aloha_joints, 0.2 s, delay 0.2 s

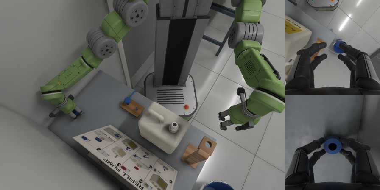R joints 57 23 23 27 155 86 -135, 346 -614 744, 0 0 -100, -61 -79 0, 39, tips 19 -27 147, 18 28 146, -18 28 147, -18 -28 146. L joints -10 -11 68 57 118 151 35, 499 122 981, 0 0 -100, 4 100 0, 32, tips 18 24 147, 18 -24 147, -18 -24 147, -18 24 147. Torso joints 781. Base. Camera 689 -198 1657, -43 -3 -90, 1 100 -4
[-0.177, -0.190, 1.188, 0.995, 2.052, 2.629, 0.617, 0.25, 0.018, 0.024, 0.147, 0.018, -0.024, 0.147, -0.018, -0.024, 0.147, -0.018, 0.024, 0.147, 1.003, 0.403, 0.398, 0.469, 2.703, 1.509, -2.353, 0.31, 0.019, -0.027, 0.147, 0.018, 0.028, 0.146, -0.018, 0.028, 0.147, -0.018, -0.028, 0.146, 0.781, 0.000, 0.000, 0.000]

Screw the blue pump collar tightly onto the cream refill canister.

[-0.177, -0.190, 1.188, 0.994, 2.052, 2.629, 0.618, 0.25, 0.018, 0.024, 0.147, 0.018, -0.024, 0.147, -0.018, -0.024, 0.147, -0.018, 0.024, 0.147, 1.003, 0.404, 0.398, 0.468, 2.703, 1.509, -2.353, 0.13, 0.019, -0.014, 0.144, 0.018, 0.014, 0.143, -0.018, 0.014, 0.143, -0.018, -0.014, 0.144, 0.781, 0.000, 0.000, 0.000]
